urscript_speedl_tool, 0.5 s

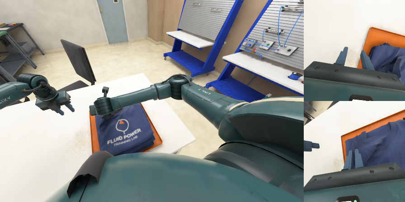R -270 442 354, -44 74 51, 88 23 42, 6. L -459 435 339, -6 99 11, 90 0 44, 39. Base. Camera 581, 0 72 69, 100 0 0

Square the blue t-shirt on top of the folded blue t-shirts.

speedl(in_tool([0.021, -0.033, 0.076, -0.19, -0.16, -0.14]), a=5) # right
rq_move(242) # right
speedl(in_tool([0.000, 0.000, 0.000, 0.00, 0.00, 0.00]), a=5) # left
rq_move(164) # left
set_base([0.000, 0.000, 0.000])
